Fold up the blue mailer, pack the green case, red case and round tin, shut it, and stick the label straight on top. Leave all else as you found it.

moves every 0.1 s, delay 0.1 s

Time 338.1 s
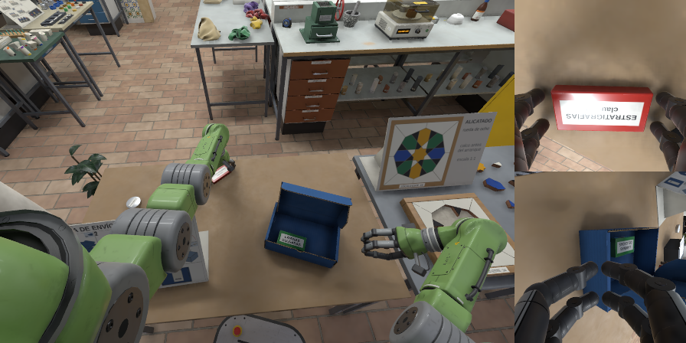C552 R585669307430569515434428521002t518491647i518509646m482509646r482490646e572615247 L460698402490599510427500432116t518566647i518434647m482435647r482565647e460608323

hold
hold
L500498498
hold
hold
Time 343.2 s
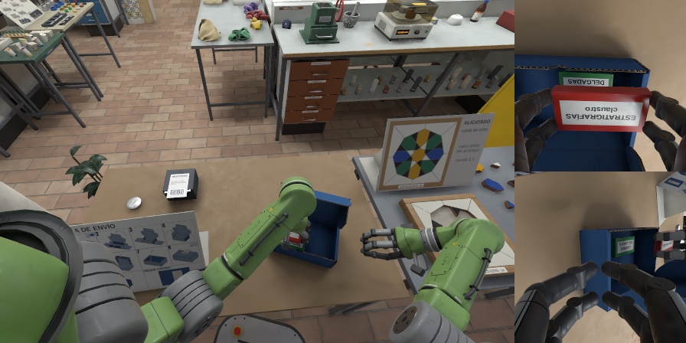C552 R585670308430569515434428521002t518491647i518509646m482509646r482490646e572616247 L529673321502599512405499530094t518556648i518446647m482446647r482556647e470627265

Le504502503
L500499499
hold
hold
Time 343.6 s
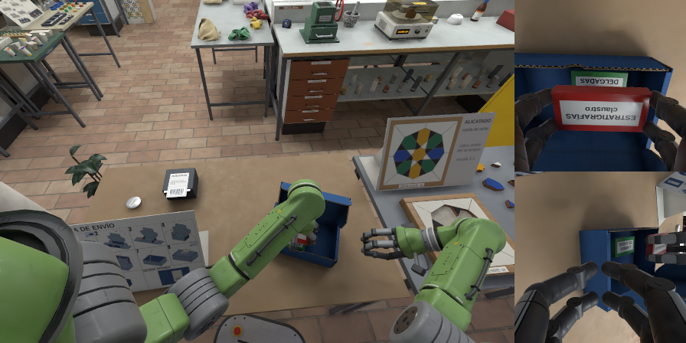C552 R585670308430569515434428521003t518491647i518509646m482509646r482490646e572616247 L531673321504599512405500530094t518556648i518446647m482446647r482556647e471627266

hold
L499500500
L499500501
hold
hold
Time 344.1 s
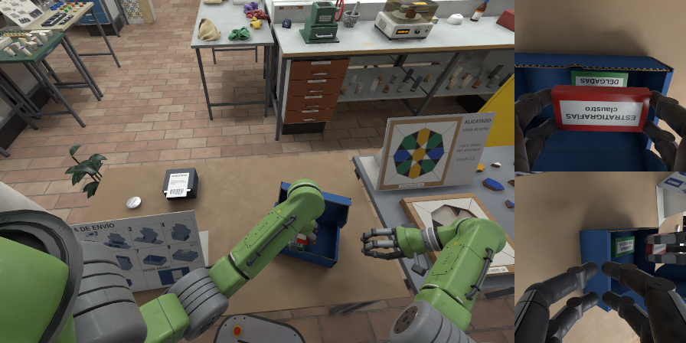C552 R585670308429569515434428521003t518491647i518509646m482509646r482490646e572616247 L531673321504599512405500530094t518556648i518446647m482446647r482556647e471627266

hold
L502516500501500500500
L504534501
L503542501501500500500
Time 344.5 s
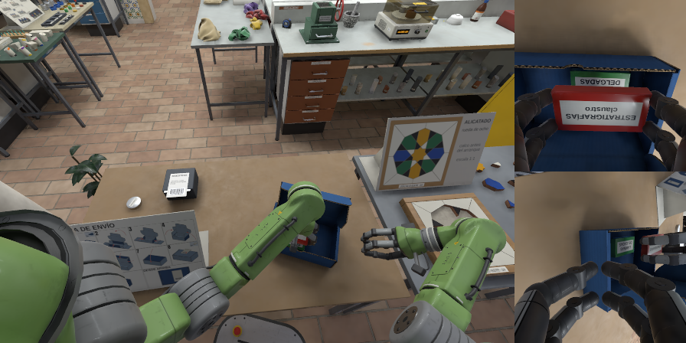C552 R585670308430569515434428521003t518491647i518509646m482509646r482490646e572616248 L532680322503599512405500530094t518556648i518446647m482446647r482556647e471629266

L501539500
L499529499501500499500
L499516499
L498506499
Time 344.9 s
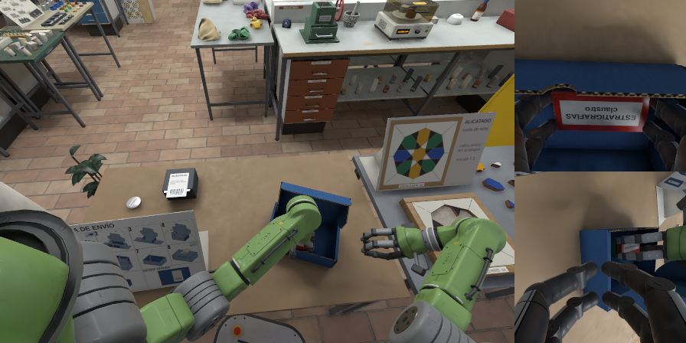C552 R585670308430569515434428521003t518491647i518509646m482509646r482490646e572616247 L533692322504599513405500530094t518556648i518446647m482446647r482556647e470633265

hold
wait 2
L499499499t500494501i500513501m500512501r500485501
L499497499t500500501i500500501m500500501r500500501
L499488499t500501500i500499500m500499500r500501500
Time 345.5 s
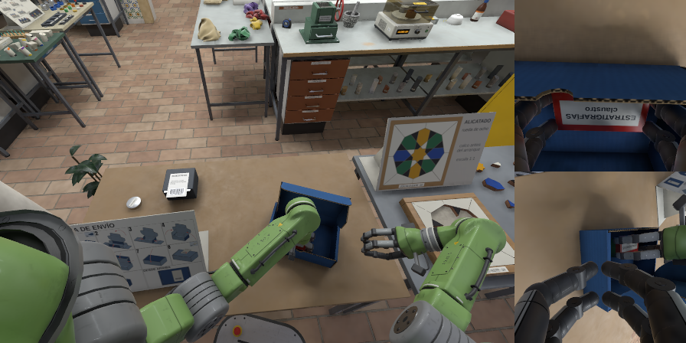C552 R585670308429569515434428521003t518491647i518509646m482509646r482490646e572616247 L533693322504599513405500530095t518557648i518445647m482445647r482556647e470633265

L499477499t500501500i500499500m500499500r500501500
L495465500t500502500i500499500m500499500r500502500
L488458500499500500500t500503500i500498500m500498500r500502500
L475459501498500501500t500505499i500494500m500494500r500505500
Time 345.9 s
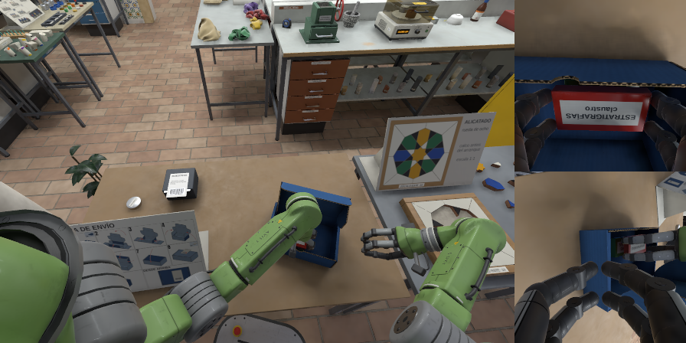C552 R585670308429569515434428521003t518491647i518509646m482509646r482490646e572616247 L531682322505599513405500530100t518559648i518443647m482443647r482559647e469630265

L461466503498499501500
L450476507498498501500t500502499m500496499e482495492
L443485511498496501500e483498492
L441491517498494501500e486499494
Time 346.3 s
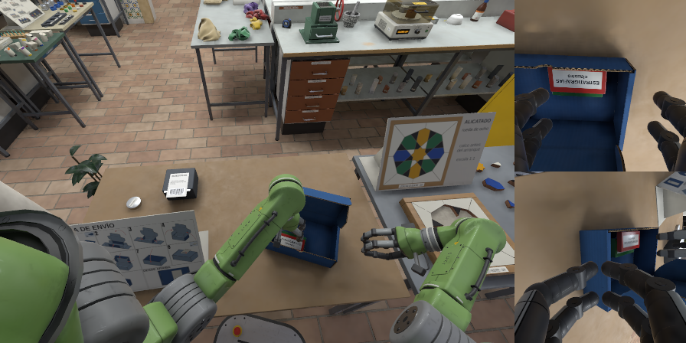C552 R585670308429569515434428521003t518491647i518509646m482509646r482490646e572616248 L515669324504599511404501528109t518563647i518438647m482437647r482563647e462627261

L443493522499492501500e491499499
L448495530500489501500
L454496537500485502500
L458497543500482501500
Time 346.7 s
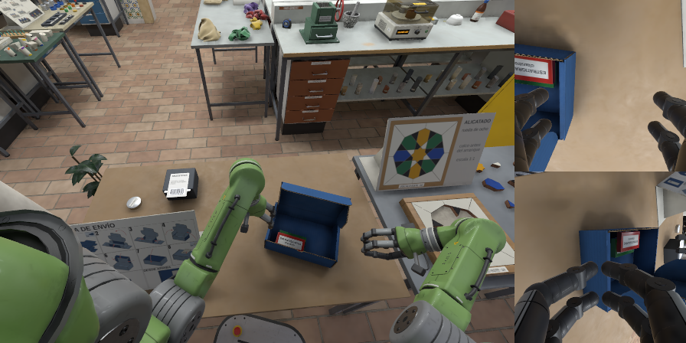C552 R586670308430569516434428521003t518491647i518509646m482509646r482490646e572616248 L495666333503599510402501518109t518563647i518438647m482437647r482563647e460627262

L458497545501481501500
L454497542501483501500
L450497536501486501500
L446497532501488501500
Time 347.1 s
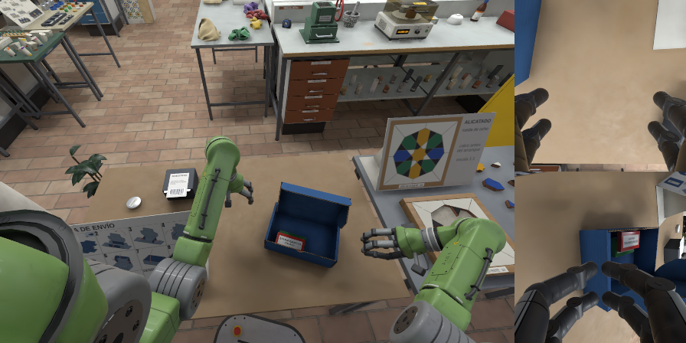C552 R585670308430569515434428521003t518491647i518509646m482509646r482490646e572616247 L477665351500600510400501493110t518563647i518438647m482437646r482563647e460625273

L444497529501490501500
L442497524501492501500
L441498519500492500500
L439499511500493500500
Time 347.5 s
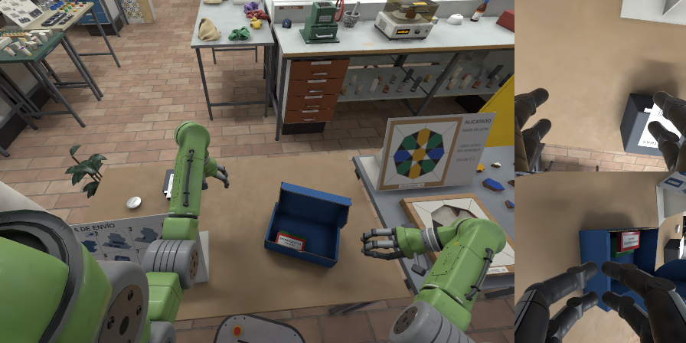C552 R586670307430569516434428521003t518491647i518509646m482509646r482490646e572616247 L452664365498600509403500477110t518563647i518438647m482437646r482563647e454622286

L437499505501494501500
L436500500501495501500
L436499498500495501500
L437500498499495501500
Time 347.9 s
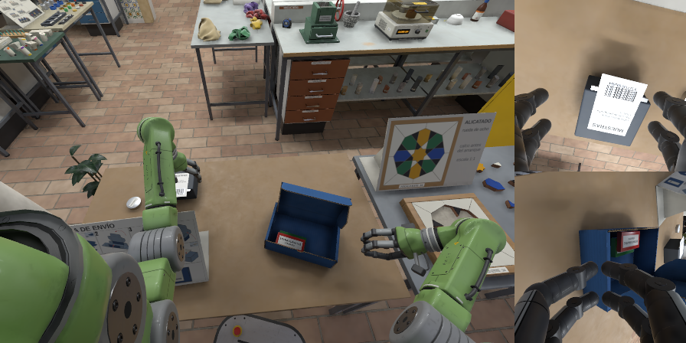C552 R586670307430569515434428521003t518491647i518509646m482509646r482490646e572616247 L426664368498600509405501469110t518563647i518438647m482437646r482563647e445620290

L436502498499495501500
L437507498499495500500
L439512497499496500500
L442518496499496500500
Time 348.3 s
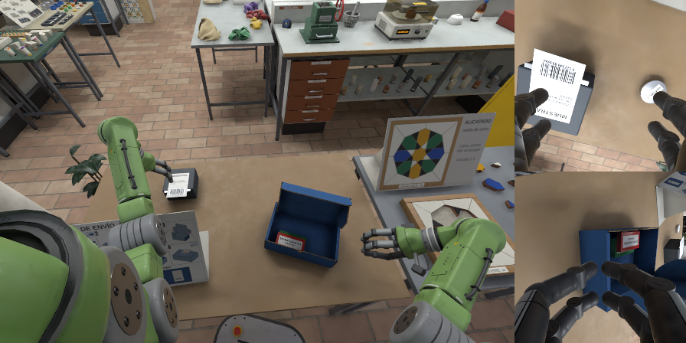C552 R586670307430569516434428521003t518491647i518509646m482509646r482490646e572616247 L404666368498600507407501464110t518563647i518438647m482437646r482563647e436618294

L445522495498497500500
L452521494498498500500
L462517495499498501500
L478509496
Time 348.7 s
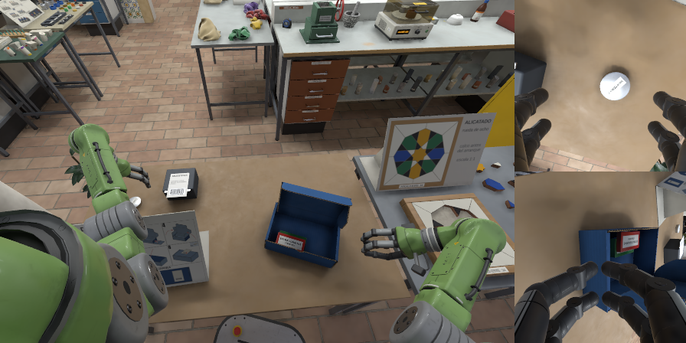C552 R586670307430569516434428521003t518491647i518509646m482509646r482490646e573616247 L381674366500600503408501460110t518563647i518438647m482437646r482563647e424615300

L492502498
L500499499
hold
L501499499500500500500
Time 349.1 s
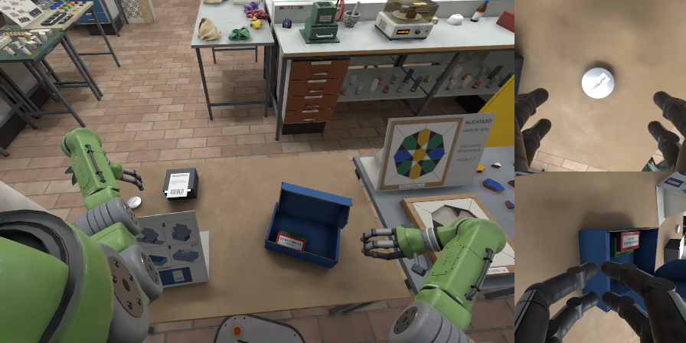C552 R586670307430569515434428521003t518491647i518509646m482509646r482490646e573616247 L376677366499600503409500459110t518563647i518438647m482437646r482563647e421614301

hold
R500497499 L500497499
R500490499e501490502 L500490499e500497500
R501483499e501484501 L500482499e500492500
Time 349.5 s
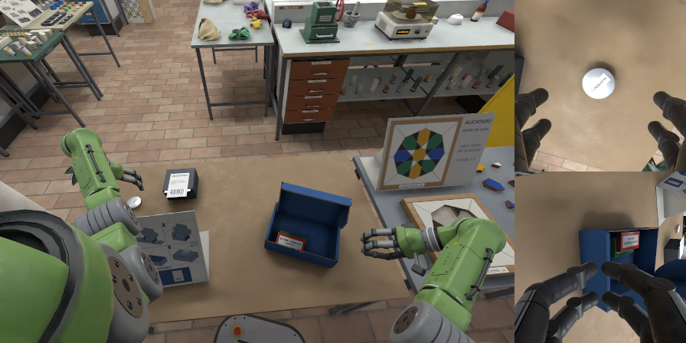C552 R586669307430569515434428521003t518491647i518509646m482509646r482490646e573614247 L376676366499600503409500459110t518563647i518438647m482437646r482563647e421614301

R501484498e501485502 L500482499e500488501
R501487498e501488501 L501487498e500488501
R500489499e501489502 L501489498e501488500
R500491500e501490502 L501490499e501488500
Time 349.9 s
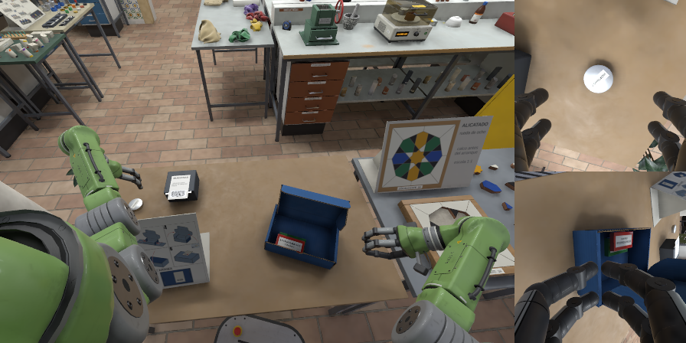C552 R586667307430569515434428521003t518491647i518509646m482509646r482490646e573613247 L376675366499600503409500459110t518563647i518438647m482437646r482563647e421614301

R500496499e501494502 Le500491501
Re501499501
Re501500501 Le500499500
hold
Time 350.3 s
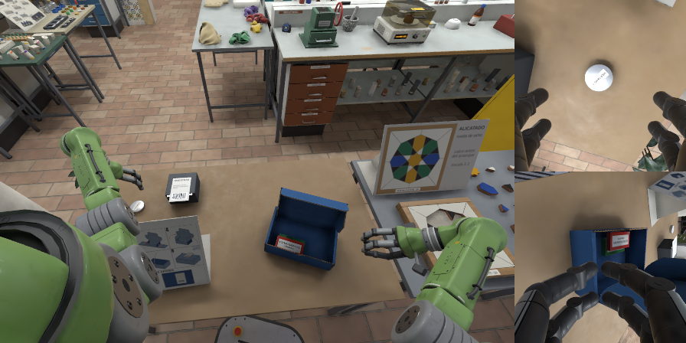C552 R586669307430569515434428521003t518491647i518509646m482509646r482490646e573614247 L376676366499600503409500459110t518563647i518438647m482437646r482563647e421614301

hold
L501514498t500494500i500504500m500505500r500496500
L502530498t500489500i500509500m500511500r500490500
L504540499t500488500i500511500m500512500r500489500
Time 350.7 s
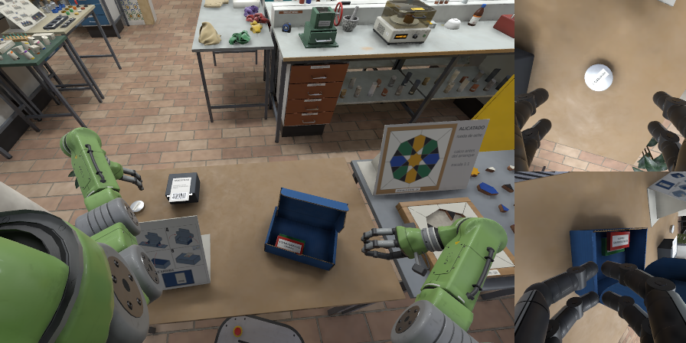C552 R586669307430569515434428521003t518491647i518509646m482509646r482490646e572614247 L376680366499600503409500459104t518560647i518440647m482440646r482561647e421616301

L504544499i500511500m500512500r500489500
L502544499t500496500i500511500m500512500r500489500
L501541498t500497500i500511500m500505500r500489500
L501529498t500495500i500504500m500505500r500496500
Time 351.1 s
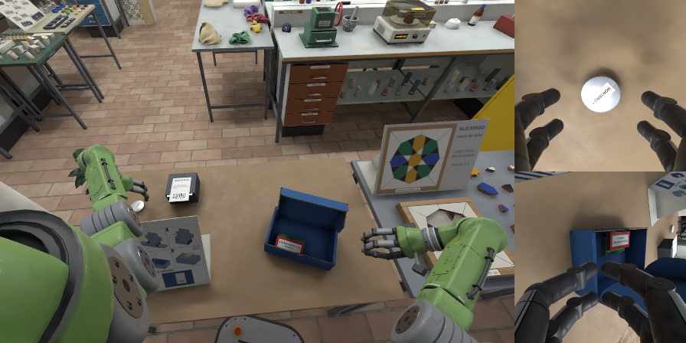C552 R586669307430569515434428521003t518491647i518509646m482509646r482490646e573614247 L377698366499600502409500459080t518550647i518453647m482455646r482547647e420618303

L501518499t500493500i500504500m500504500r500496500
L501507499t500501500i500503500m500505500r500496500
Lt500497500i500513499m500513499r500487499
Lt500499500i500501500m500501500r500499500
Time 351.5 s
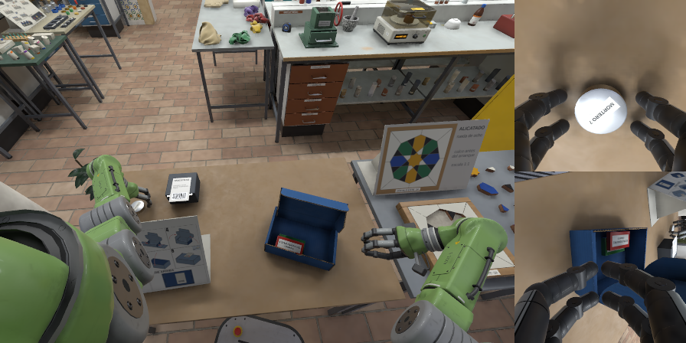C552 R586669307430569515434428521003t518491647i518509646m482509646r482490646e573614247 L377706365499600503409500459071t518546647i518459647m482459646r482541647e420618303

Lt500496500
Lt500497500i500495500
hold
hold
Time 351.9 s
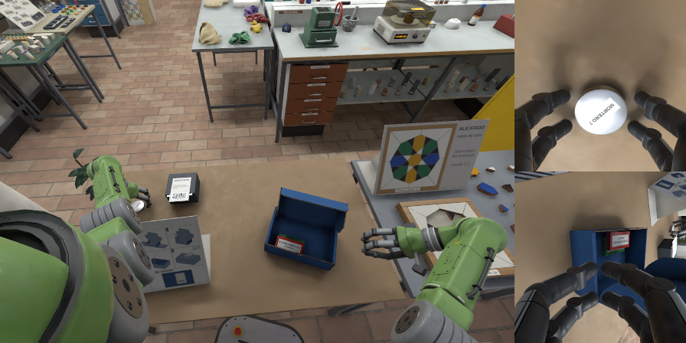C552 R586669307430569515434428521003t518491647i518509646m482509646r482490646e573614247 L377705365499600503409500459066t518541647i518460647m482460646r482540647e420618303

L500499499m500499500
Lt500495500i500506500m500506500r500494500
Lt500489500i500511500m500511500r500489500
Lt500488500i500512500m500512500r500488500
Lt500488500i500512500m500512500r500488500
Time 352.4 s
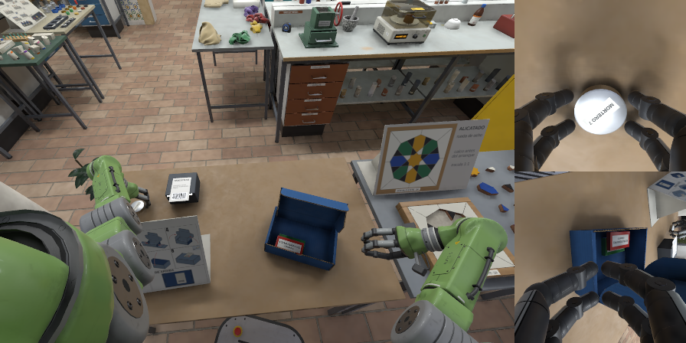C552 R586669307430569515434428521003t518491647i518509646m482509646r482490646e573614247 L377705365499600503409500459047t518532647i518468647m482469647r482532647e420618303

Lt500497499i500504499m500504499r500496499
Lt500493498i500510497m500510498r500490497
L501499499t500488496i500519494m500518494r500482494
Lt500484495i500522493m500522493r500478493
hold
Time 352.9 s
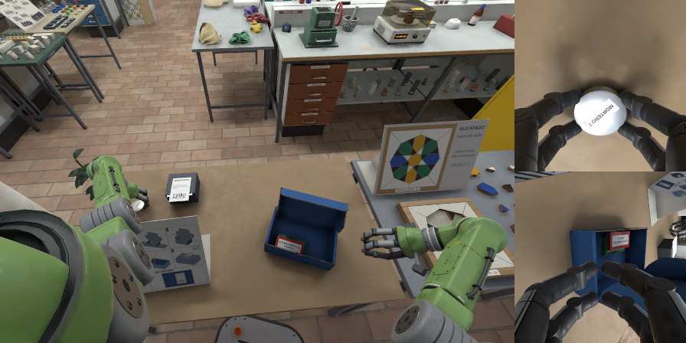C552 R586669307430569515434428521003t518491647i518509646m482509646r482490646e573614247 L377705365499600503409500459036t519526646i518474646m482474646r482526646e420618303

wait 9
L501498499
L502498499
hold
hold
hold
L500488499
